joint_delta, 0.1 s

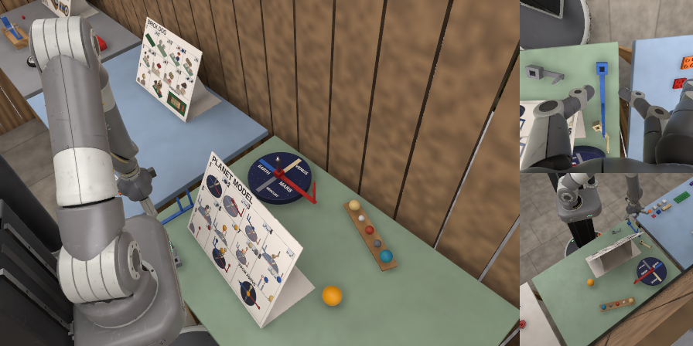R joints -77 42 9 125 -29 14 1, 92 431 862, -1 5 -100, -25 97 5, 42, tips 0 -33 175, 30 124 157, 0 32 178, -30 125 157. Torso joints 861. Base. Camera 267 -456 1881, 15 65 -75, 94 -32 -9

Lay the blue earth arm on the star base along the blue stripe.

R469526481510497452516499t500500500i500500500m500500500r500500500 B500500500
